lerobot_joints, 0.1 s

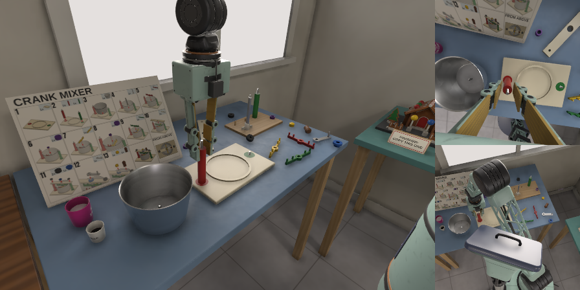R joints -38 35 121 1 23 19, 533 399 132, 0 1 -100, 32 -95 -1, 35. Torso joints 150. Base. Camera -10 607 488, 78 -37 -51, -41 -91 3
{"j1.pos": -38.3, "j2.pos": 35.2, "j3.pos": 121.4, "j4.pos": 0.5, "j5.pos": 23.1, "j6.pos": 18.9, "grip.pos": 20, "t1.pos": 150.5, "forward.pos": 0.0, "left.pos": 0.0, "turn_left.pos": 0.0}

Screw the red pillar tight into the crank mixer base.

{"j1.pos": -38.3, "j2.pos": 35.2, "j3.pos": 121.4, "j4.pos": 0.6, "j5.pos": 23.1, "j6.pos": 18.8, "grip.pos": 20, "t1.pos": 150.5, "forward.pos": 0.0, "left.pos": 0.0, "turn_left.pos": 0.0}
